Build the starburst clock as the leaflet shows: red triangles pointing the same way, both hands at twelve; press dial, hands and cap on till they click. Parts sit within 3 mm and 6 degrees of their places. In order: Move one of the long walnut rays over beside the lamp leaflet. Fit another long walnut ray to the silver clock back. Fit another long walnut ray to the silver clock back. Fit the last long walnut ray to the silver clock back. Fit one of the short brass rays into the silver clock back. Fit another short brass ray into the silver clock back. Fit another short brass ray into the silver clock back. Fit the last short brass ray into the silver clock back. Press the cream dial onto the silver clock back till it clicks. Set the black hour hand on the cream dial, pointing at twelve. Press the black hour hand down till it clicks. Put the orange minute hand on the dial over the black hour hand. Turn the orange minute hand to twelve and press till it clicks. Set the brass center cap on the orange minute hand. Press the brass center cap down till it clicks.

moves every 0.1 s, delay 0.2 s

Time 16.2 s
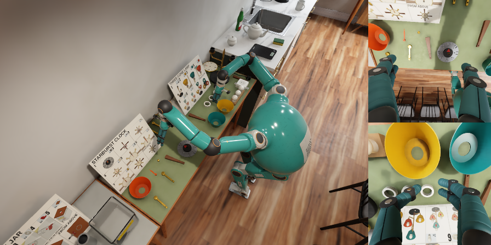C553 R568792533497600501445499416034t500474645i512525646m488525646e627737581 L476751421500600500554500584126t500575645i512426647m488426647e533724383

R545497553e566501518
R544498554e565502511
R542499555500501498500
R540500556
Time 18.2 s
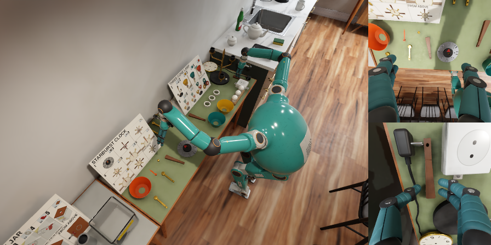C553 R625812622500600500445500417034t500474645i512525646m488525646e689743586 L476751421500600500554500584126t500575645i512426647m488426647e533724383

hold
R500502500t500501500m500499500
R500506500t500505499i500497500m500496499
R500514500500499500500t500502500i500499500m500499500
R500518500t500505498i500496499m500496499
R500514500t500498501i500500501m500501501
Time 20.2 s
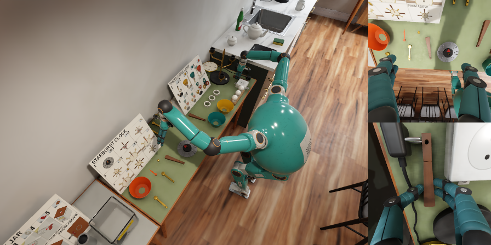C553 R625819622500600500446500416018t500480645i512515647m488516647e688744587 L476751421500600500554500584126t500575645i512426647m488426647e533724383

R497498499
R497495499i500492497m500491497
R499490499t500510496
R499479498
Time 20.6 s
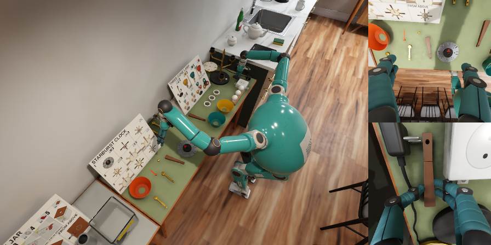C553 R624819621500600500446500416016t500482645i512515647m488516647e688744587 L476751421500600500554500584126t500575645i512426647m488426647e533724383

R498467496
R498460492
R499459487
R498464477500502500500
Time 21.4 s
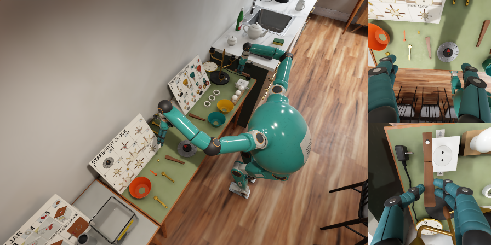C553 R622793609500600501440500420016t500482645i512515647m488516647e692741584 L476751421500600500554500584126t500575645i512426647m488426647e533724383

R483495460499543499500
R481497463499546500500
R478498464499547500500
R476499466499547500500e475499507
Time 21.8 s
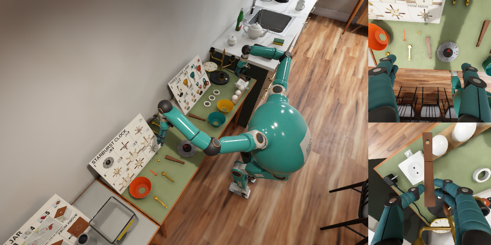C553 R615789591500600501406501465016t500482645i512515647m488516647e687741586 L476751421500600500554500584126t500575645i512426647m488426647e533724383

R473500467499548500500
R470500469499549500500
R467502470499550500500
R465502471499551500500
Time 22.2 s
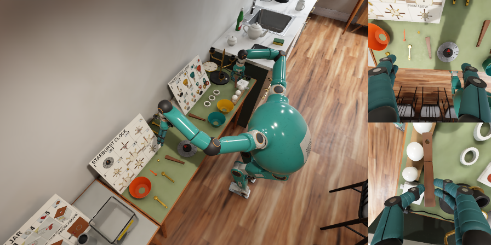C553 R603789577501600500406500535016t500482645i512515647m488516647e674741589 L476751421500600500554500584126t500575645i512426647m488426647e533724383

R464502473500551500500
R464503476500550500500
R464503478500551501500e460497495
R469502482500548501500e468495494
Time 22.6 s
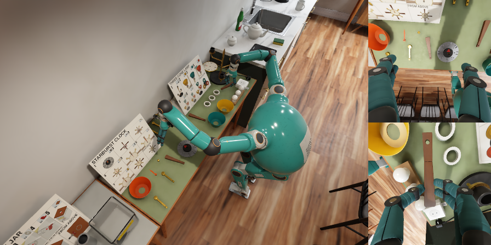C553 R588790564501600500458500591016t500482645i512515647m488516647e654741590 L476751421500600500554500584126t500575645i512426647m488426647e533724383

R476502487500543500500e475496494
R484502492499533500500 L500500500
R492501496500519501500
R497499499500508501500
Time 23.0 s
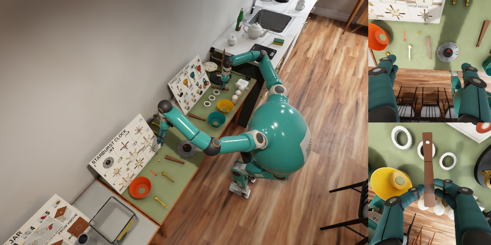C553 R575791557501600500524500597016t500482645i512515647m488516647e642740588 L476751421500600500554500584126t500575645i512426647m488426647e533724383

hold
R500500500
R500501500500500500500
hold
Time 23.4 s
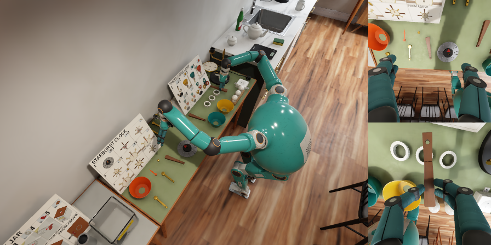C553 R574791557500600500536500593016t500482645i512515647m488516647e641740587 L476751421500600500554500584126t500575645i512426647m488426647e533724384

hold
B500502500
B499505499
R500499499 B499508499
B499510499
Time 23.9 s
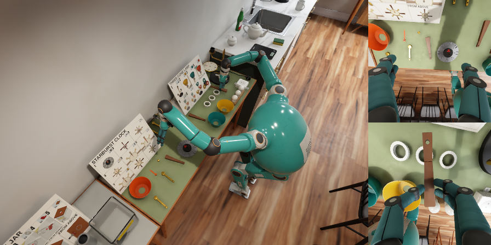C553 R574791556500600500536500593016t500482645i512515647m488516647e641740587 L476751421500600500554500584126t500575645i512426647m488426647e532724383

B498511498
B498513497
B498516497
B497518497
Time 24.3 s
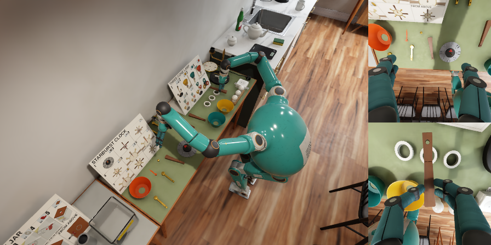C553 R572791553500600500536500593016t500482645i512515647m488516647e640740582 L473751417500600500555500584126t500575645i512426647m488426647e530724379

B497520497
B497522497
B497524496
B496526495
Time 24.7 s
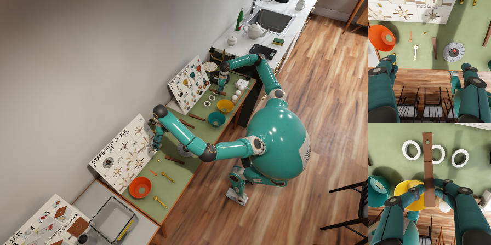C553 R570791546500600500537500593016t500482645i512515647m488516647e637740574 L470751411500600500555500583126t500575645i512426647m488426647e525724372

B496528495
B496529496
B496531495
B496532495
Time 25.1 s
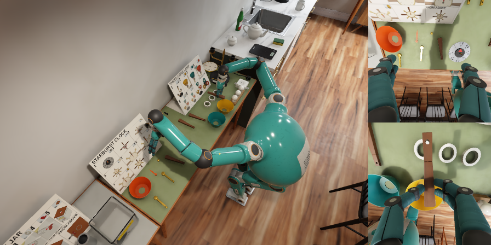C553 R566791536500600500539500592016t500482645i512515647m488516647e634740563 L464751403500600500557500582126t500575645i512426647m488426647e519724363

B495533494
B495535494
B495536494
B495536494
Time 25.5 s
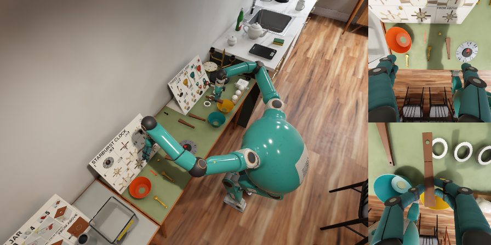C553 R561791524500600500540500592016t500482645i512515647m488516647e629740550 L457751393500600500558500581126t500575645i512426647m488426647e511724352

B495537494
B495539494
B495539494
B495539493
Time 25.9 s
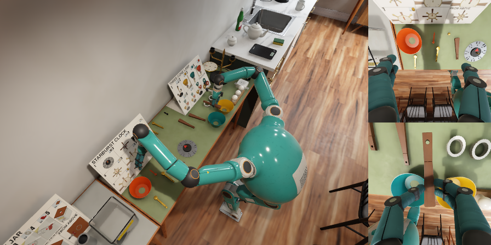C553 R555791511500600500542500591016t500482645i512515647m488516647e624740535 L449751382500600500560500580126t500575645i512426647m488426647e502724339

B494539493
B494540494
B495540494
B495539493
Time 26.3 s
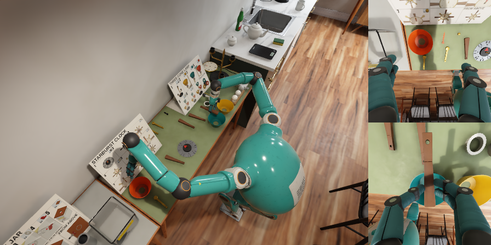C553 R549791497500600500544500590016t500482645i512515647m488516647e618740520 L440751370500600500561500579126t500575645i512426647m488426647e492724326

B495539493
B494539494
B494538494
B495537494
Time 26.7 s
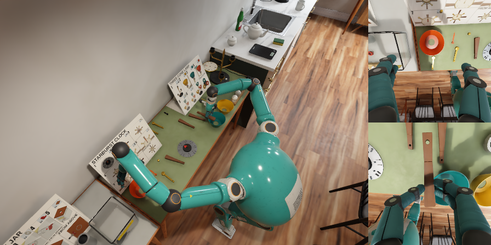C553 R542791483500600500545500589016t500482645i512515647m488516647e612740505 L430751358500600500563500578126t500575645i512426647m488426647e482724313

B495537494
B495536494
B495535494
B496534494
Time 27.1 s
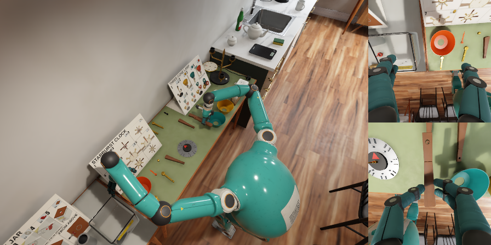C553 R536791470500600500547500588016t500482645i512515647m488516647e606740490 L421751347500600500564500577126t500575645i512426647m488426647e472724302

B496532495
B496530495
B496529495
B496528495
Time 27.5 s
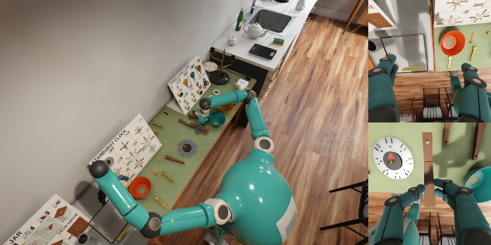C553 R529791458500600500549500587016t500482645i512515647m488516647e600740478 L413751338500600500565500576126t500575645i512426647m488426647e463724292

B496527496
Rm500490496 B496524496
B497522496
B497520497
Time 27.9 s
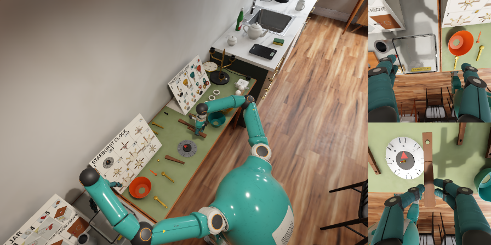C553 R524791449500600500550500587016t500482645i512515647m488516647e595740468 L406751330500600500567500575126t500575645i512426647m488426647e456724283

B498518497
B498516497
B498515498
B498512498
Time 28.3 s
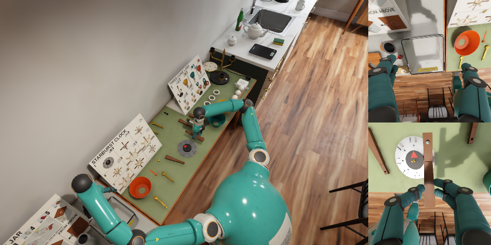C553 R521791442500600500551500586016t500482645i512515646m488516647e592740461 L401751324500600500567500574126t500575645i512426647m488426647e451724278

R500500500 B499509498
B499507499
B499505499
B499503499
